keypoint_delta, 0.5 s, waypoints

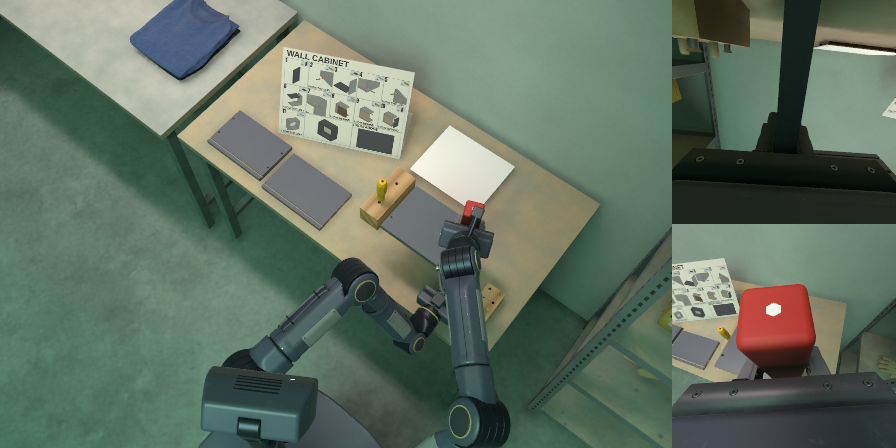R 253 1434 719, 24 63 73, 95 0 -31, 42. L 268 1798 724, 65 0 76, -76 1 65, 16. Base. Camera 1924, -4 89 45, 100 4 0

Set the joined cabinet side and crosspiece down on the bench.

R500497500510500497491500503 L499463500510501492486498512 B500500500
